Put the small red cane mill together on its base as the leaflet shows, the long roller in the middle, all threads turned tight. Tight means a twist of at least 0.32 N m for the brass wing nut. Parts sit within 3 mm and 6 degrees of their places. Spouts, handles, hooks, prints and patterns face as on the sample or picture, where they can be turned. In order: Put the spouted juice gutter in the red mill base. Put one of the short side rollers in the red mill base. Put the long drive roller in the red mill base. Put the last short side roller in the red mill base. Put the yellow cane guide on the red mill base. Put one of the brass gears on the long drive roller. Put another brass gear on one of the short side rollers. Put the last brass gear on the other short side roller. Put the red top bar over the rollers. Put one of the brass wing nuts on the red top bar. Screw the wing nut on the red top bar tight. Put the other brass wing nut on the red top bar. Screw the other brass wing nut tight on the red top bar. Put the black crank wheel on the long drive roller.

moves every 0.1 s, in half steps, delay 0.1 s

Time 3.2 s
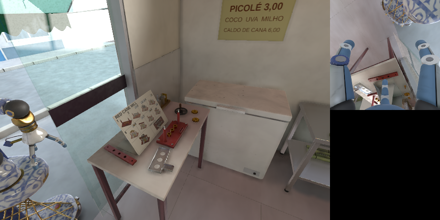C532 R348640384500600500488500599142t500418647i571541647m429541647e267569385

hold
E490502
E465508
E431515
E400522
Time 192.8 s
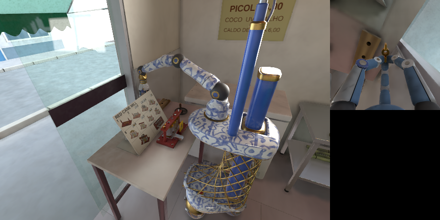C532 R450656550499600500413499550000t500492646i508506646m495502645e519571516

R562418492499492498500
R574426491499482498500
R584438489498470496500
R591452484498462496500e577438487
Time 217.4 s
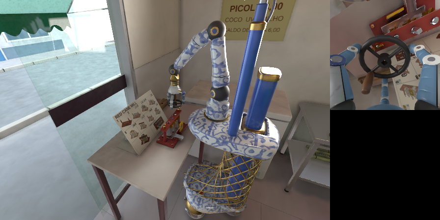C532 R510644498500600501401500486113t500434647i555532647m445531647e565525479

R476488412497506499500
R480490432i480490500
R485492448
R488496462
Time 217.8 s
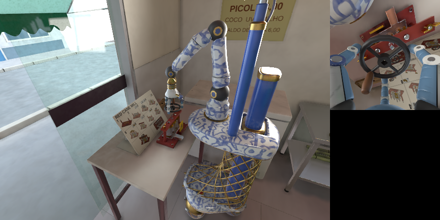C532 R505642481501600500401501489113t500434647i555532647m445531647e565525473

R494500474498502501500
R495502483
R496502491
R498500496
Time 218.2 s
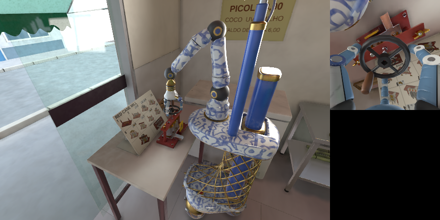C532 R504643476500600500400500490113t500434647i555532647m445531647e564525473

hold
hold
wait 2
R501508502503500501500
R501518502504502500500
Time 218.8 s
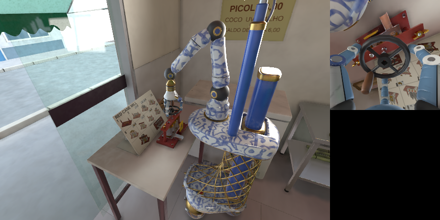C532 R504643476500600500400500490113t500434647i555532647m445531647e564525474

R501522502
R500522500
R500518500
R500512500
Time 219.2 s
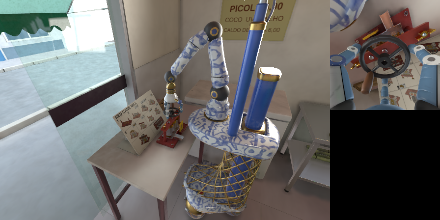C532 R504648476500600501400500491113t500434647i555532647m445531647e560526477

hold
hold
hold
hold
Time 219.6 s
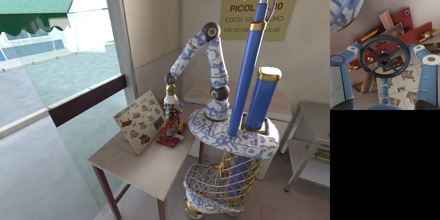C532 R504650476500600501400500491113t500434647i555532647m445531647e558527479

hold
R502500499
R502504499
R500508500
R500508500e489506515
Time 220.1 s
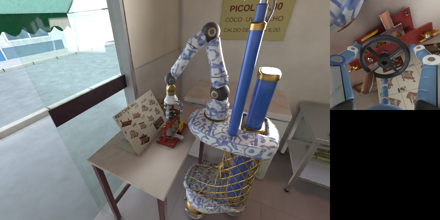C532 R504651476500600501400500491113t500434647i555532647m445531647e558527479

R500510500e487506516
R500512500e488508512
R500514500e486508508
R500514500
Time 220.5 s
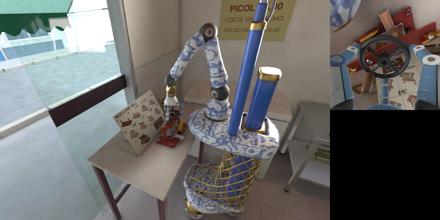C532 R504653476500600501400500491113t500434647i555532647m445531647e555528482

R500510500
R500508500
hold
R502500499
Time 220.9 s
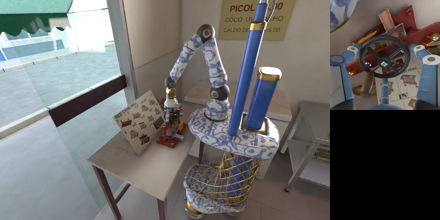C532 R504657476500600501400500491113t500434647i555532647m445531647e553529484

hold
hold
hold
R500498500502510499500
R500498500500522500500
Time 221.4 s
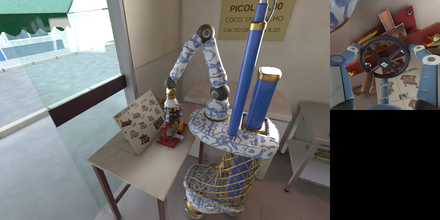C532 R504657476500600501400500492113t500434647i555532647m445531647e553529484

R500500500500530500500
R500500500500534500500
R498498501500536500500
R498498501500538500500
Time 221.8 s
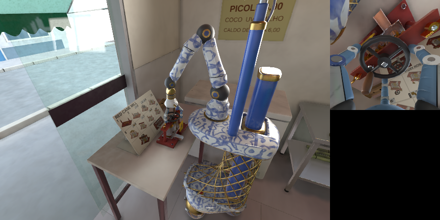C532 R504657476501600501401501515113t500434647i555532647m445531647e552529483

R500500500500538500500
R500498500500536500500
R500498500500530500500
R499500498501522502500
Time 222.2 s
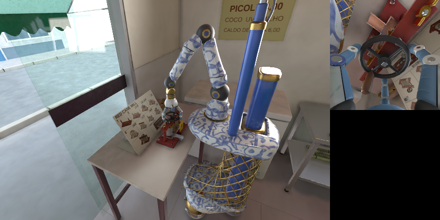C532 R504657476502600501409501541113t500434647i555532647m445531647e552529481

hold
R500498500500498500500
R498498501500484500500
R500500500500474500500
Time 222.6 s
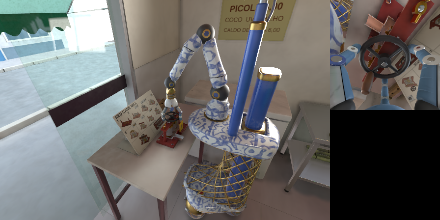C532 R504657476501600501410501544113t500434647i555532647m445531647e552529481

R500500500500468500500
R500498500500468500500t499514501m520491500
R500498500500474500500
R500500500500484500500
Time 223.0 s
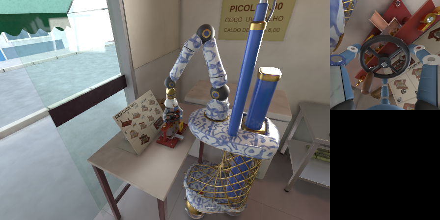C532 R504657476501600501403501523113t500434647i555532647m445531647e552529482

R500498500500492500500
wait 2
R500500500t499510501i485492501m515493500
Rt500503501i495497501m505498501
R500498500t500499500i501500500m499500500
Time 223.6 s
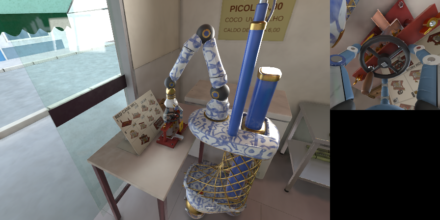C532 R504657476501600501402501518113t500434647i555532647m445531647e552529482

R500494500t500499500i501501500m499501500
R501488497t500498500i501501500m499501500
R501476497t500498500i502501500m499501500
R500454500t500495500i505503500m496503500
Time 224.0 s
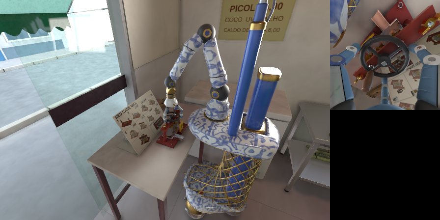C532 R504655476501600501402501518118t500431647i557533647m442533647e553528481

R500438500t500493500i508504500m492505500
R502434499t500495500m493504500
R500436500
R500446500
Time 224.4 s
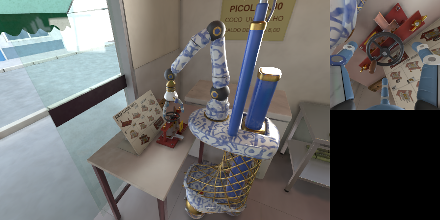C532 R504642476500600501402500518134t500424647i565537647m435537647e563525473

R500458500
R500470500
R500478500
R501484502
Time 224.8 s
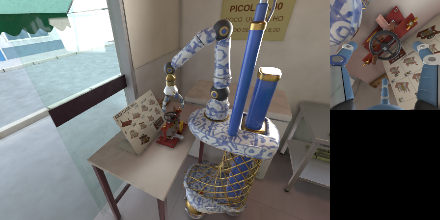C532 R504634476501600501402500518135t500424647i565538647m435537647e569524466

R501490502
hold
hold
R500500500
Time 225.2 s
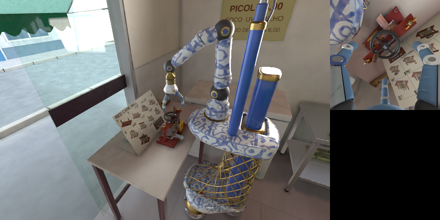C532 R504632476501600501402501518135t500424647i565538647m435537647e570524465

hold
hold
hold
hold
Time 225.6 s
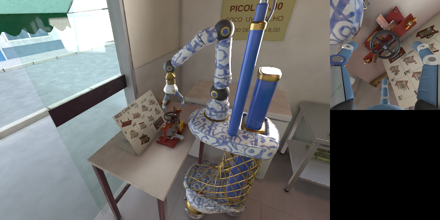C532 R504632476501600501402501518135t500424647i565538647m435537647e570524465

hold
hold
hold
hold
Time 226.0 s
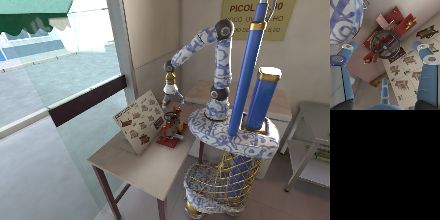C532 R504632476501600501402501518135t500424647i565538647m435537647e570524465

done
